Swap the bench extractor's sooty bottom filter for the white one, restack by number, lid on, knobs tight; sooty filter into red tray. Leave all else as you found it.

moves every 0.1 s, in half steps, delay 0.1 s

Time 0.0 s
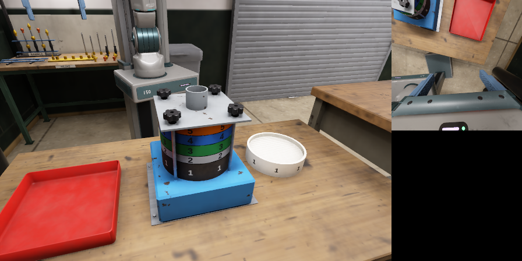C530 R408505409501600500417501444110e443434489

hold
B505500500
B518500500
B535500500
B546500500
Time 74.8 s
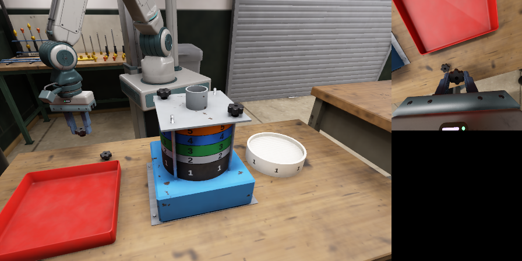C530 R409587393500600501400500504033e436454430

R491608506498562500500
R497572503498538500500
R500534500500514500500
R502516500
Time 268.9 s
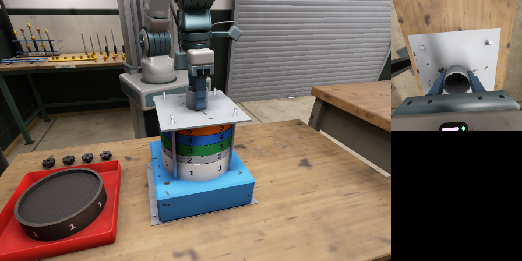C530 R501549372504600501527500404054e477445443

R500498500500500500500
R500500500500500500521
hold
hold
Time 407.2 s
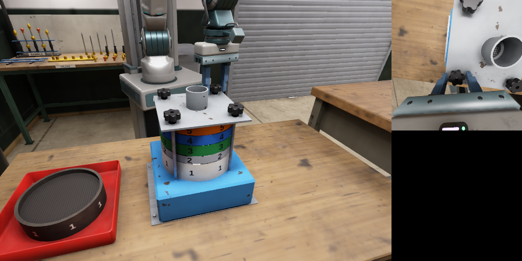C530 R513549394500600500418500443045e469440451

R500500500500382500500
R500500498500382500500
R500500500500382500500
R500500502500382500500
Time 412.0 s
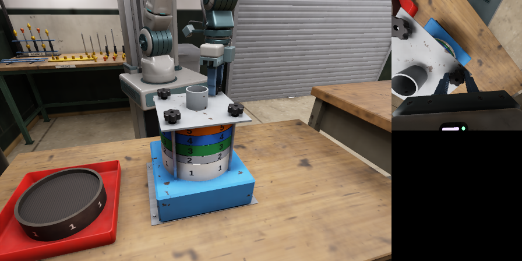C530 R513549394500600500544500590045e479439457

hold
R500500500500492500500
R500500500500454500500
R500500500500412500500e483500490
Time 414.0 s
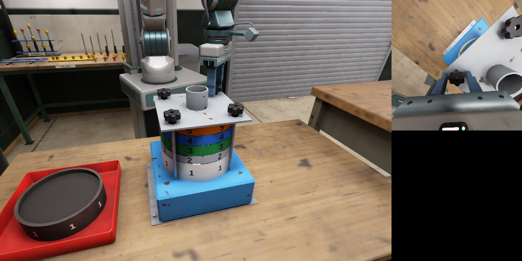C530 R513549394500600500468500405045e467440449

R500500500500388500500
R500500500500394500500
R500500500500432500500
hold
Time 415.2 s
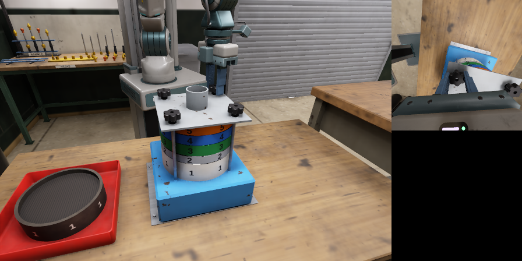C530 R513549394500600500555500416033e463441446

R498500500500600500500
R498500500500612500500
R498500500500612500500
R498500500500612500500
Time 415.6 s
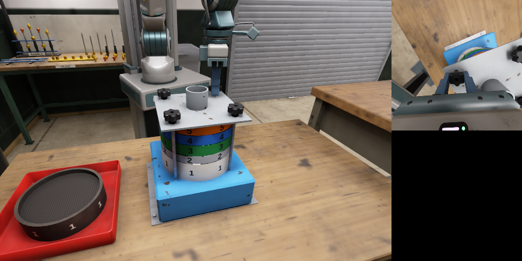C530 R513549394500600500486500401033e466440449

R498500500500612500500
R498500500500612500500e510498506
R498500500500610500500
R498500500500610500500
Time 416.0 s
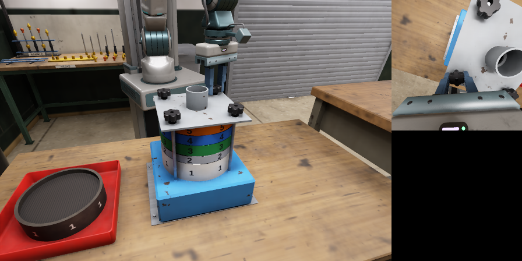C530 R513549394500600500418500443033e469440451

R498500500500612500500
R498500500500612500500
R498500500500612500500
R498500500500610500500
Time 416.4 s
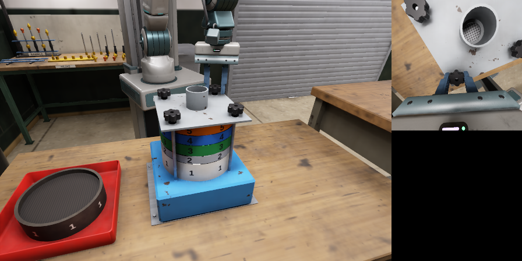C530 R513549394500600500402500522033e472440452

R498500500500610500500
R498500500500612500500
R498500500500612500500
R498500500500612500500
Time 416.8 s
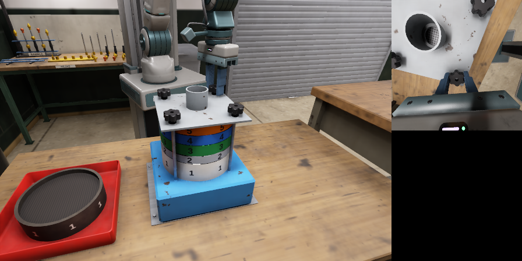C530 R513550394500600500450500586033e475440454

R498500500500612500500
R498500500500610500500
R498500500498604500500
R498500500498592500500e505500505
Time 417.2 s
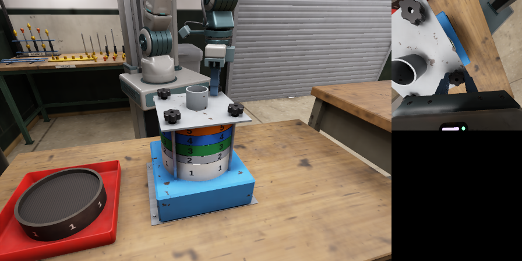C530 R513550394500600500527499596033e478440456

R498500500498572500500
R498500500500546500500
R498500500500526500500
hold
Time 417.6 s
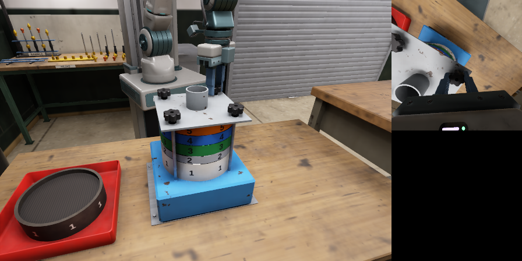C530 R513550394500600500562500579033e479440457

R498500500500510500500
hold
hold
R498500500500506500514
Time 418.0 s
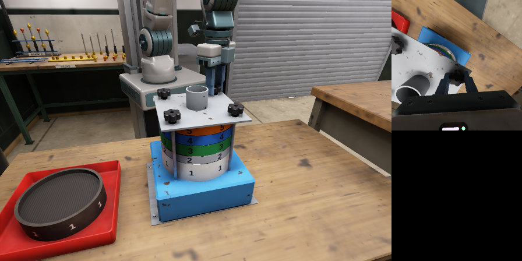C530 R513550394500600500564500576033e480440457

hold
hold
hold
R502484500
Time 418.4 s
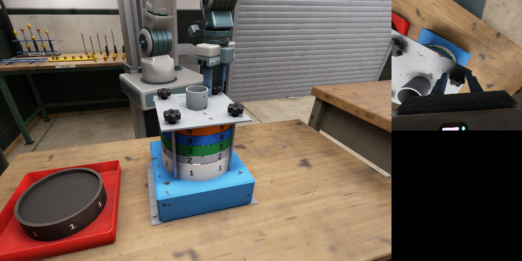C530 R513550394500600500566499575047e480440457

R502458500
R499428502
R496402507
R489388515
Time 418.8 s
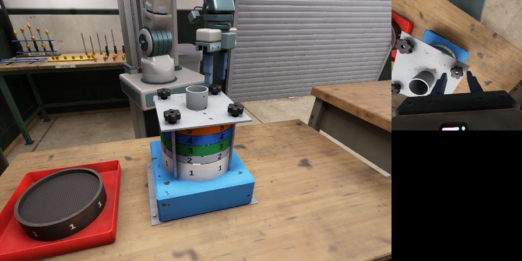C530 R513541394500600500566500575047e477438461

R482388527
R476408537500502502523
R477436539
R483466529
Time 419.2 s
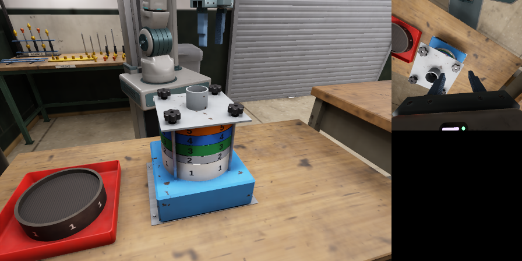C530 R509517401500600500567500574069e467434472

R491486515
hold
hold
hold
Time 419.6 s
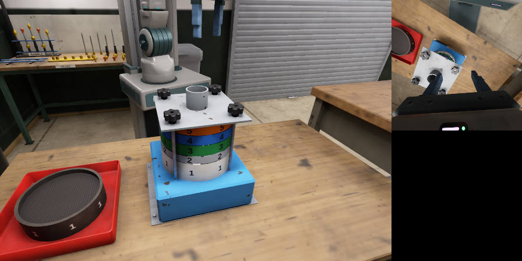C530 R507514404500600500567500574070e464433476

hold
hold
hold
hold
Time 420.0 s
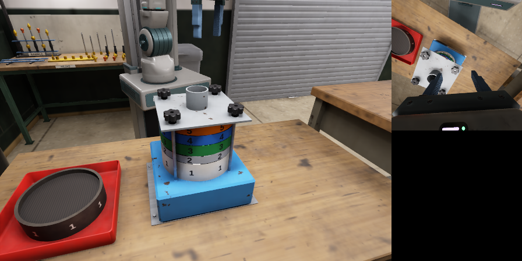C530 R507514404500600500567500574070e464433476

hold
hold
hold
hold
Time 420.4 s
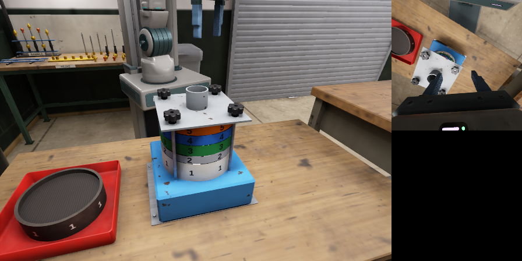C530 R507514404500600500567500574070e464433476

done
